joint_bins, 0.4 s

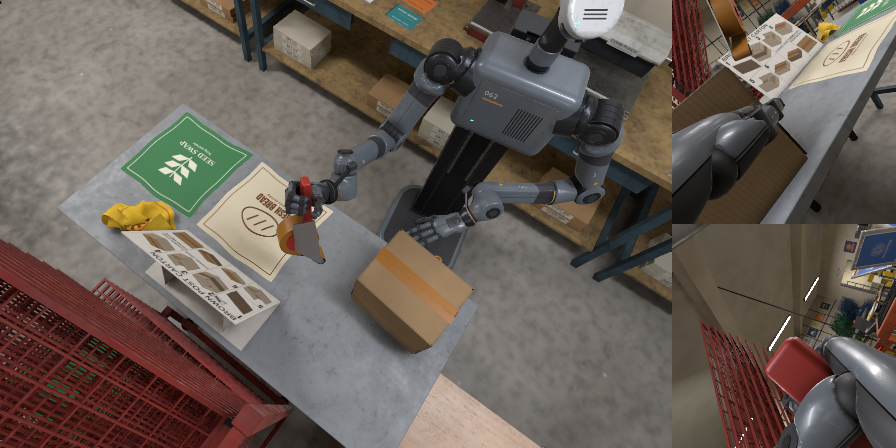R joints 13 12 16 110 124 14 -21, 671 -365 480, 83 28 47, 23 -96 16, 11, tips 18 6 123, 24 35 76, 6 33 74, -12 29 71. L joints -6 31 -57 122 -10 -43 27, 378 -30 86, 20 -18 -96, -71 65 -27, 28, tips 58 -103 73, 33 -143 96, 6 -153 102, -22 -144 97. Torso joints 756. Base. Camera 1022 -149 1299, -40 -13 -91, -45 89 7

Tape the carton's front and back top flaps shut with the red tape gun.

145 126 130 116 137 171 108 30 128 128 128 128 128 128 128 128 128 128 128 128 134 81 123 96 96 112 143 74 128 128 128 128 128 128 128 128 128 128 128 128 128 128 128 128
